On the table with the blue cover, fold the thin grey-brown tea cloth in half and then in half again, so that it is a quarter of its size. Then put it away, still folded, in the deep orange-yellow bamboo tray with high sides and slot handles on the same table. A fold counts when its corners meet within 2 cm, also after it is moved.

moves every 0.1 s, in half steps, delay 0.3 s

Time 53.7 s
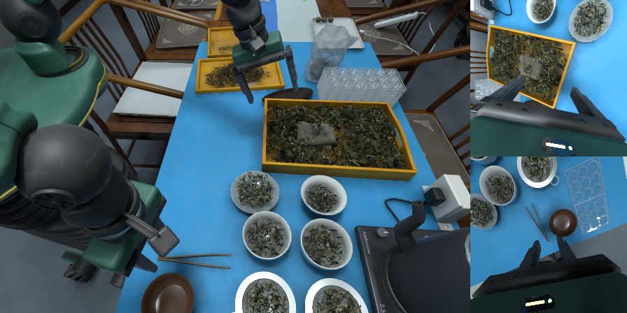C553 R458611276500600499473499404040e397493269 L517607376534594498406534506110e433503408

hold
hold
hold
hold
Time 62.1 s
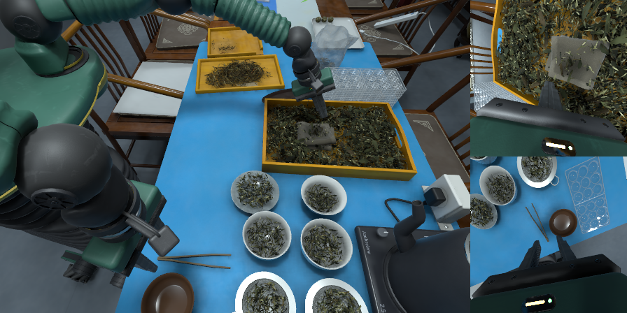C553 R458611276500600499473499404040e397493269 L562641391547588496412547506000e457553403

hold
hold
hold
hold
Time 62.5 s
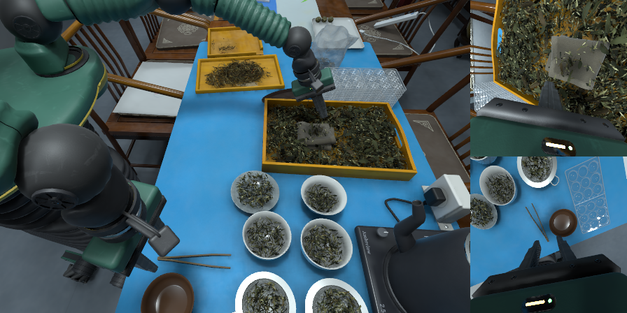C553 R458611276500600499473499404040e397493269 L562641391547588497412547506000e457553403

hold
hold
hold
hold
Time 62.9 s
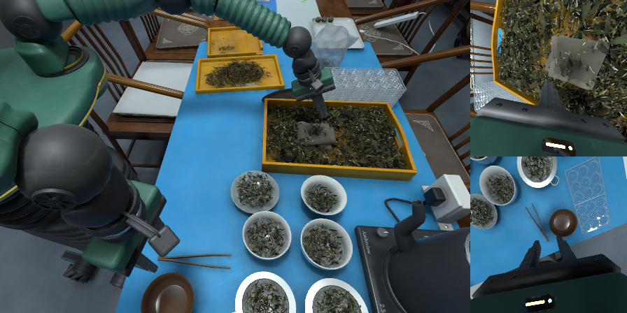C553 R458611276500600499473499404040e397493269 L562641391547588497412547506000e457553403

hold
hold
hold
hold
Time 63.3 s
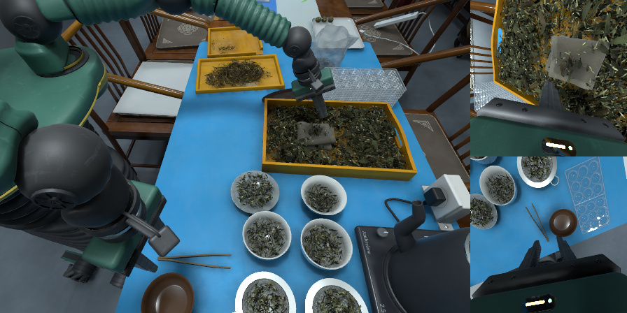C553 R458611276500600499473499404040e397493269 L562641391547588497412547506000e457553403

hold
hold
hold
hold
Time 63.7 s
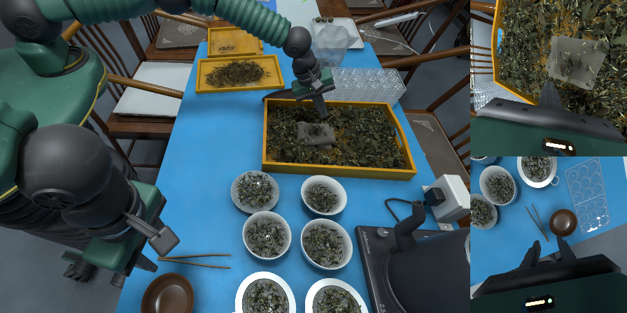C553 R458611276500600499473499404040e397493269 L562641391547588497412547506000e457553403

L498510498
L500526498
L501530496
L499522496
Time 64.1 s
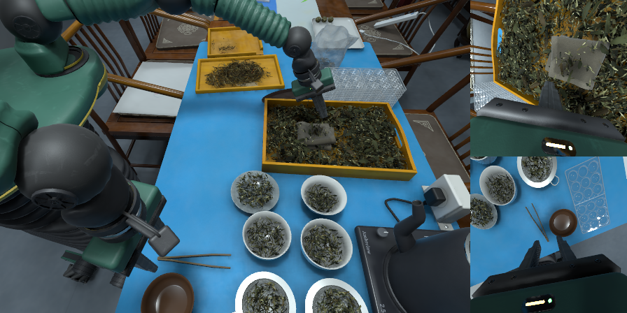C553 R458611276500600499473499404040e397493269 L563642391547588497412547506000e458554403

L497510493
L498502491
L498498489
L498496487
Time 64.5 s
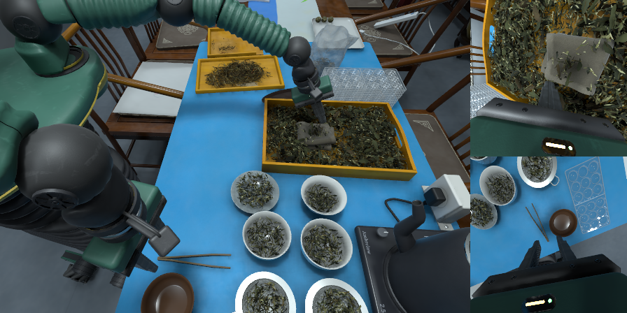C553 R458611276500600499473499404040e397493269 L563647390546589496412547506000e458559401

L498496487
L498496487
L498496489
L500496492
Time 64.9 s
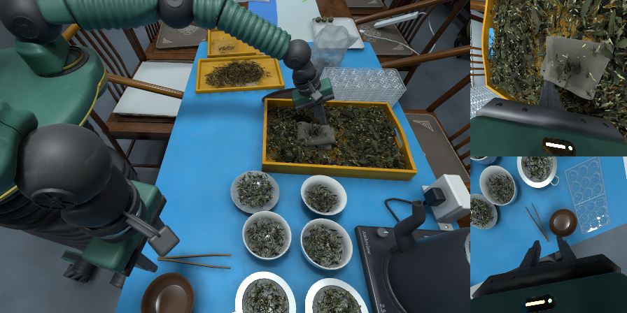C553 R458611276500600499473499404040e397493269 L563647388547588497412547506000e458559399

hold
hold
L495492503
L492486509
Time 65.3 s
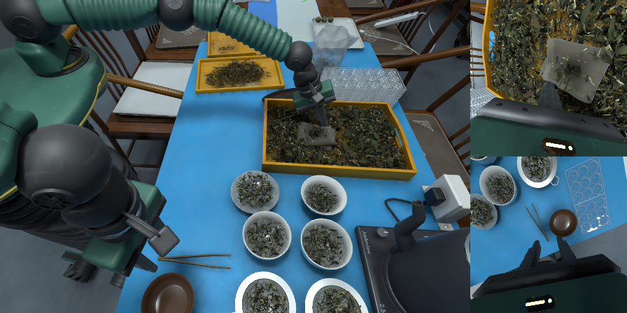C553 R458611276500600499473499404040e397493269 L564647387547588497412547506000e459560398

L486472510
L478458508
L464446505
L453442501e481420537
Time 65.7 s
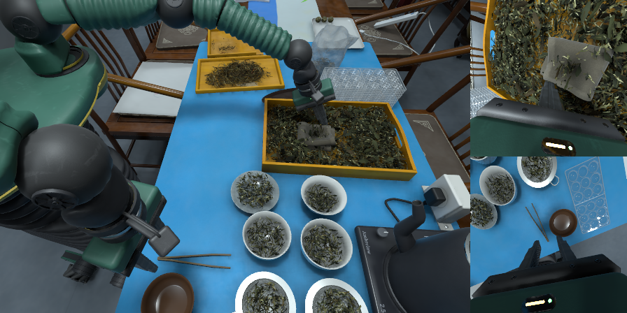C553 R458611276500600499473499404040e397493269 L563645388547588497412547506000e458556400

L451450501e477430532
L461464501
L478480500
hold
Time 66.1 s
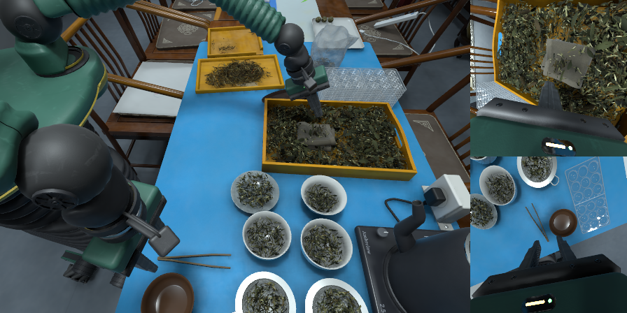C553 R458611276500600499473499404040e397493269 L555635389547588497412547506000e454539408

L496496497
hold
hold
hold
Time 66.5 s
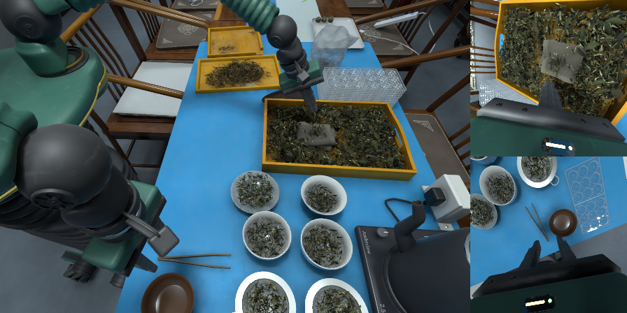C553 R458611276500600499473499404040e397493269 L552633389547588497412547506000e453536409

hold
hold
hold
hold
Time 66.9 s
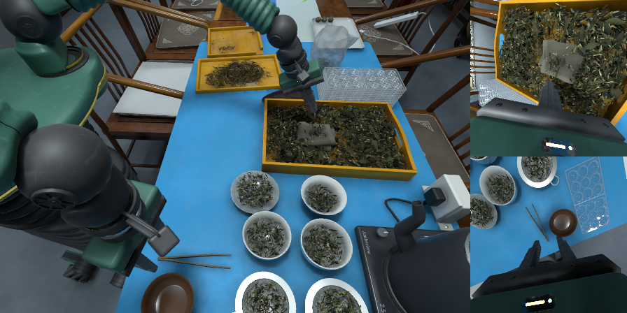C553 R458611276500600499473499404040e397493269 L552633389547588497412547506000e453536409

hold
hold
hold
hold
